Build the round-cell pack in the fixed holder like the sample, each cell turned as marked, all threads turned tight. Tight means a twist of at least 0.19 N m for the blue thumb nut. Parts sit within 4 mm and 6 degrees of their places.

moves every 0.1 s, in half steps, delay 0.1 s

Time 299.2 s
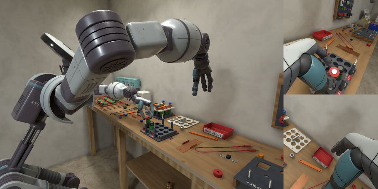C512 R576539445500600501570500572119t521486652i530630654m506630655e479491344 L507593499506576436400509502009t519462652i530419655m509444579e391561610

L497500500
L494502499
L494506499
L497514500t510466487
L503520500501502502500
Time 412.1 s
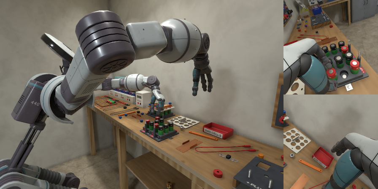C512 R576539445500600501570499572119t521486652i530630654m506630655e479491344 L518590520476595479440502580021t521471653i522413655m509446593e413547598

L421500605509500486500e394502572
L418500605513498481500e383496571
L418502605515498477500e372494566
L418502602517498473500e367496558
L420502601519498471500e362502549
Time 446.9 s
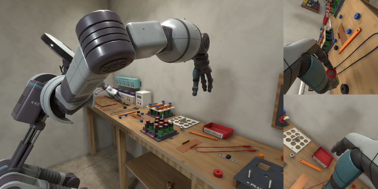C512 R576539445500600501570500572119t521486652i530630654m506630655e479491344 L444592615544582536424513563013t522466653i524420655m509444579e291574610

L572476398473492517500e621524530
L572478398473492517500e628520525
L571480401474490519500
L571480401474490519500
L571478401473490517500
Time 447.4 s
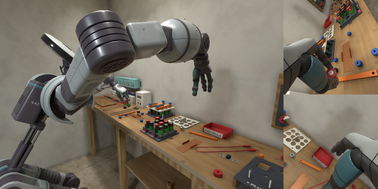C512 R576539445500600501570500572119t521486652i530630654m506630655e479491345 L462587587526595518416513552013t522466653i524420655m509444579e324580617

L571480401475490516500
L571482401475490516500
L571484401473490517500e623494485
L571484401474490519500
L570484402476490518500
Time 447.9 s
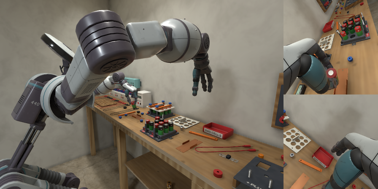C512 R576539445500600501570500572119t521486652i530630654m506630655e479491344 L483582556507600493408509539013t522466653i524420655m509444579e365580615

L570486399475490516500
L568486400475490516500
L570488402475490516500
L568490400478492514500e596494455
L569492398483494510500
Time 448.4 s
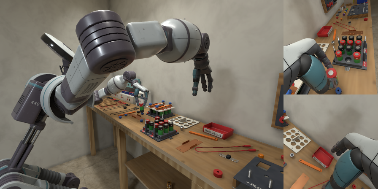C512 R576539445500600501570500572119t521486652i530630654m506630655e479491344 L499579531493596472405502530013t522466653i524420655m509444579e389581606

L567494402489494505500e581480455
L561500408e572478457
L547500426499498498500e557486463
L532504449499500498500t504477493e539496472
L517502475
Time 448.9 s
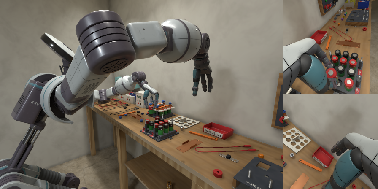C512 R576539445500600501570500572119t521486652i530630654m506630655e479491344 L515578507489593466404499527013t522466653i524420655m509444579e410576594

L505500494
hold
hold
L500508497502500499500
L502520493503500500500
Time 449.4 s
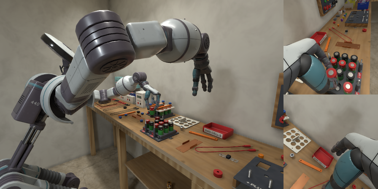C512 R576539445500600501570500572119t521486652i530630654m506630655e479491344 L516579505490593465404500527013t523466653i524420655m509444579e413576592

L501538492504500502500
L502552493504498502500
L501558494
L500556497502500499500
L500548497
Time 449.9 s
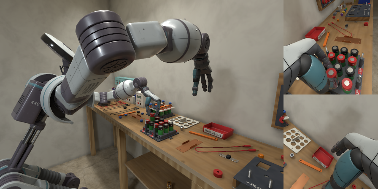C512 R576539445500600501570500572119t521486652i530630654m506630655e479491344 L517593503489594468404498527013t523466653i524420655m509444579e411583590

L500534500
L500522500
L500514500
hold
hold
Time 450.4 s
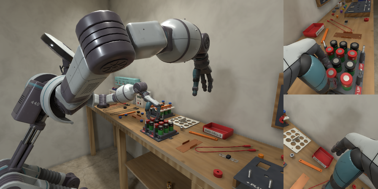C512 R576539445500600501570500572119t521486652i530630654m506630655e479491344 L517599503490594468404499527013t523466653i524420655m509444579e410587589

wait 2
L500500500t502482495i502518494
Lt501494499i501506499
Lt500501500i500499500
hold
Lt500501500
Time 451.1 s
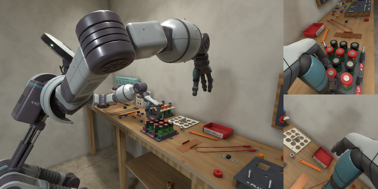C512 R576539445500600501570500572119t521486652i530630654m506630655e479491344 L517599503490594468404499527015t523467653i524419655m509444579e410587589

Li500500499
Lt500502500i500498500
Lt500505500i499493500m500501504
Lt499505500m500502508
Lt499502500i499496500m500502509
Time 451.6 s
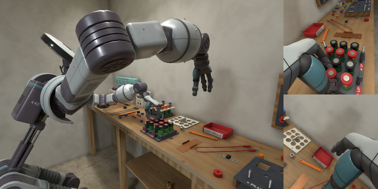C512 R576539445500600501570500572119t521486652i530630654m506630655e479491344 L517599503490594468404499527020t522470653i524416655m509444580e410587589

L500498500i499499500m500501509
L500492500
L501482502
L504466512m500499502
L508452528e507464512
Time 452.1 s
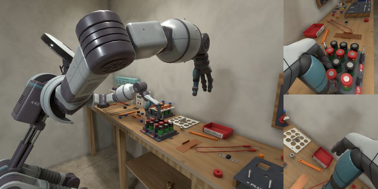C512 R576539445500600501570500572119t521486652i530630654m506630655e479491344 L517596504490594468404499527022t522472653i522412655m509446591e411585590

L514446557
L521450583
L528460603
L532470611
L532478611
